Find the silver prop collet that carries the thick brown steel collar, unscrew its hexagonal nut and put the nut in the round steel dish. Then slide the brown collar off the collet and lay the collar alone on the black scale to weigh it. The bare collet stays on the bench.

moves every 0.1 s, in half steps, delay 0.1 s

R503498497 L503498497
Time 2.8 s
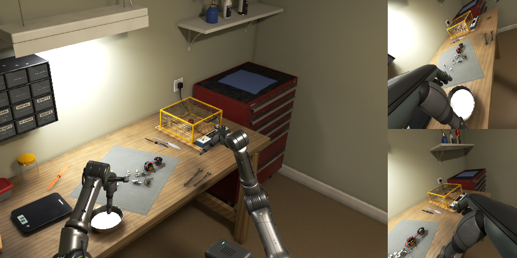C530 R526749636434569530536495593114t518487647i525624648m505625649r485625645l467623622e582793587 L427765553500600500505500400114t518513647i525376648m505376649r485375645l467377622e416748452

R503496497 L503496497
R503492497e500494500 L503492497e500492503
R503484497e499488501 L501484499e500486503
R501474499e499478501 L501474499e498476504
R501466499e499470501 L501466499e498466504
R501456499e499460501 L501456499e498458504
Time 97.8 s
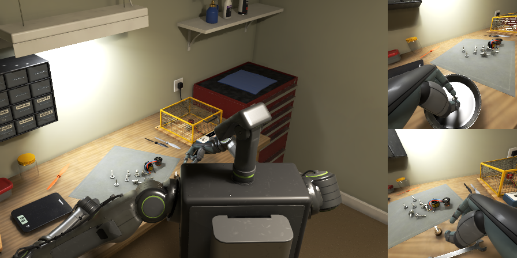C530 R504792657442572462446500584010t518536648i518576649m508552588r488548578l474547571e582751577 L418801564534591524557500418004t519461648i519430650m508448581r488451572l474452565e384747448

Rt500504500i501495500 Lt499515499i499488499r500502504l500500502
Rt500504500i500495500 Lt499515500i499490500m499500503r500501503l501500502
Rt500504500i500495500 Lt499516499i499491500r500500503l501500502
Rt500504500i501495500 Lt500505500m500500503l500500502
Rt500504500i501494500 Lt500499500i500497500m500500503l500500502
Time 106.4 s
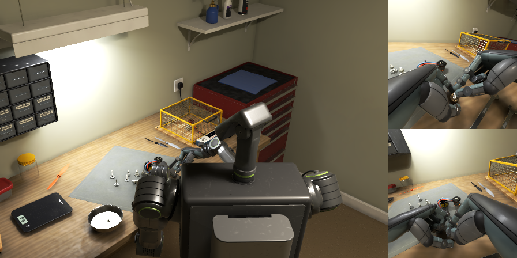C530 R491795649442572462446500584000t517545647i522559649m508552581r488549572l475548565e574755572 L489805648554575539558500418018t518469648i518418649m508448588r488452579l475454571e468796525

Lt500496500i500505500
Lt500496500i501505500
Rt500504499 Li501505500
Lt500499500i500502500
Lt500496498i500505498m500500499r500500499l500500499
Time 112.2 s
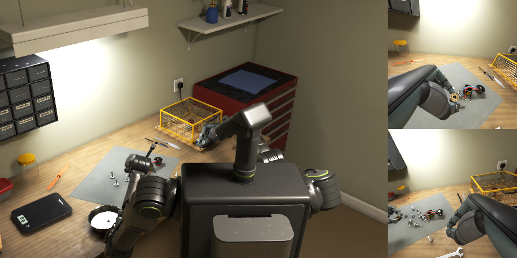C530 R519768667441572462446500584000t517544647i522558649m508552581r488549572l475548565e591738586 L450779629536574556584500446010t518464648i518425649m508446574r488449567l474450560e438792517

L372490430500470500500
L372492430500470500500
L372494430499470501500
L375494430499472501500
L373496431499472501500
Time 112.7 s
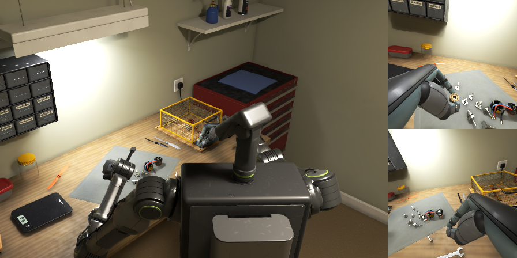C530 R518768667442572462446500584000t517544647i522558649m508552581r488549572l475548565e591738586 L425778617524574562593500464010t518464648i518425649m508446574r488449567l474450560e414784503

L373498431500472500500
L373500431500470500500
L373502431501470501500
L375504430500468503500
L373508431500468503500
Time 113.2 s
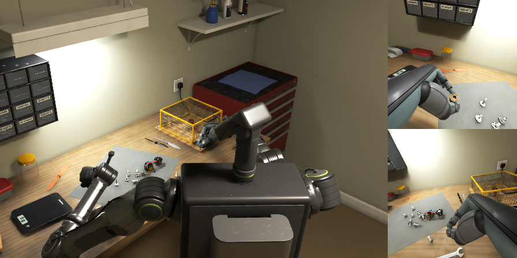C530 R518768667442572462446500584000t517544647i522558649m508552581r488549572l475548565e591738586 L400778604512574566598499482010t518464648i518425649m508446574r488449567l474450560e394768487

L375510430499468501500
L373514431499466501500
L376518431500464500500
L376522434500462500500
L381530435500458500500
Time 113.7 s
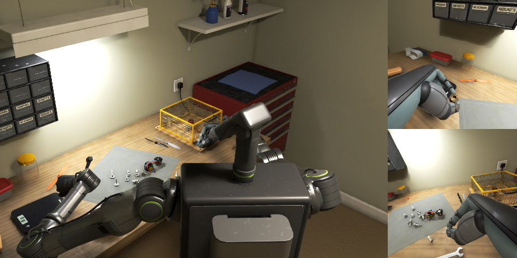C530 R518768667441572462446500584000t517544647i522558649m508552581r488549572l475548565e591738586 L375781592498575567600500503010t518464648i518425649m508446574r488449567l474450560e383752474

L388538439499454501500
L404554445499456501500
L426562457500460503500
L453552471500472503500
Rt500504499
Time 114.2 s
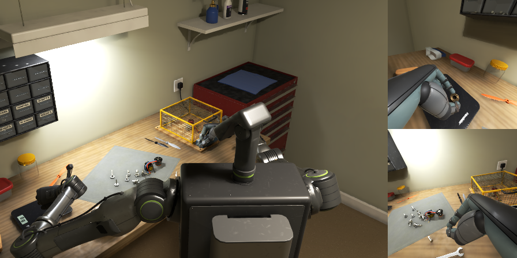C530 R518768667442572462446500584000t517544647i522558649m508552581r488549572l475548565e591738586 L353789581480575564595500530010t518464648i518425649m508446574r488449567l474450560e382750470

hold
L500500497500496500500
hold
L501498499
L503500497
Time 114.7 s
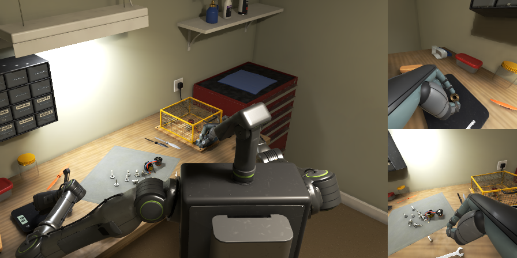C530 R519768667442572462446500584000t517545647i522559649m508552581r488549572l475548565e591738586 L350793579475574562593500537010t518464648i518425649m508446574r488449567l474450560e384754470

L503510497
L503522497
L503530497
Rt500503499 L501532499
L501528499
